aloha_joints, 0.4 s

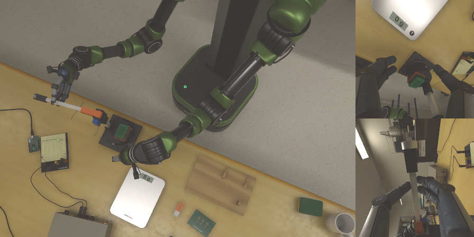R joints 18 25 97 115 -35 88, 766 -286 1048, 92 39 -1, 1 -3 -100, 8, tips 0 -14 145, 12 11 146, -12 11 146. L joints -8 52 77 30 -87 160, 745 47 929, 3 -21 -98, 75 -64 16, 75, tips 0 47 145, 12 -46 147, -12 -46 147. Torso joints 414. Base. Camera 781 318 2130, -22 -18 -96, -63 78 0
[-0.134, 0.900, 1.350, 0.524, -1.526, 2.789, 0.60, 0.000, 0.047, 0.145, 0.012, -0.046, 0.147, -0.012, -0.046, 0.147, 0.312, 0.432, 1.698, 2.005, -0.609, 1.539, 0.06, 0.000, -0.014, 0.145, 0.012, 0.011, 0.146, -0.012, 0.011, 0.146, 0.414, 0.000, 0.000, 0.000]

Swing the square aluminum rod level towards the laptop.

[-0.133, 0.900, 1.350, 0.524, -1.526, 2.789, 0.60, 0.000, 0.047, 0.145, 0.012, -0.045, 0.147, -0.012, -0.045, 0.147, 0.302, 0.374, 1.771, 1.988, -0.523, 1.537, 0.00, 0.000, -0.003, 0.140, 0.012, 0.003, 0.143, -0.012, 0.003, 0.143, 0.414, 0.000, 0.000, 0.000]
